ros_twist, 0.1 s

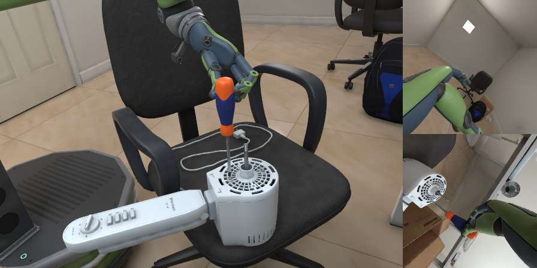R 12 -721 772, -92 -35 -20, 39 -87 -29, 21, tips 27 49 144, 23 88 145, 6 83 147. L 533 -87 1014, 38 -88 -27, -92 -36 -12, 118, tips 15 27 141, 23 -110 144, 6 -110 144. Camera -432 -980 987, 72 47 -52, 50 -86 -10

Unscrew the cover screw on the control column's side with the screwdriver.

right_twist: {linear: {x: 0.003, y: 0.004, z: -0.011}, angular: {x: 0.00, y: 0.00, z: 0.00}}
right_gripper: {position: 0.006}
right_thumb: {thumb_x: 0.000, thumb_y: 0.000, thumb_z: 0.000}
right_index: {index_x: 0.000, index_y: 0.000, index_z: 0.000}
right_middle: {middle_x: 0.000, middle_y: 0.000, middle_z: 0.000}
left_twist: {linear: {x: 0.000, y: 0.000, z: 0.000}, angular: {x: 0.00, y: 0.00, z: 0.00}}
left_gripper: {position: 0.118}
left_thumb: {thumb_x: 0.000, thumb_y: 0.000, thumb_z: 0.000}
left_index: {index_x: 0.000, index_y: 0.000, index_z: 0.000}
left_middle: {middle_x: 0.000, middle_y: 0.000, middle_z: 0.000}
